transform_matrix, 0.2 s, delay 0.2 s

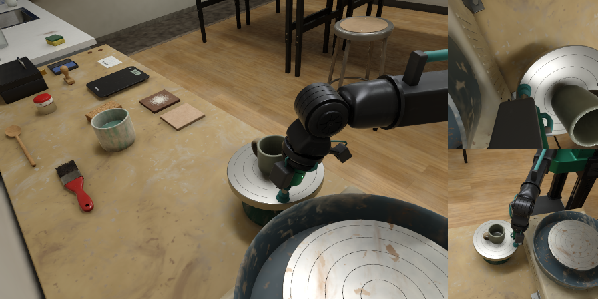R 498 715 108, 16 28 -95, 98 -11 13, 40. Camera 232 1005 560, 64 -44 -63, -63 -77 -11
matrix: 0.069 0.985 0.159 0.498 0.952 -0.112 0.284 0.715 0.298 0.132 -0.946 0.108; gripper: 0.040

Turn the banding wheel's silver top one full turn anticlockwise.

matrix: 0.092 0.988 0.125 0.486 0.866 -0.142 0.480 0.652 0.492 0.064 -0.868 0.110
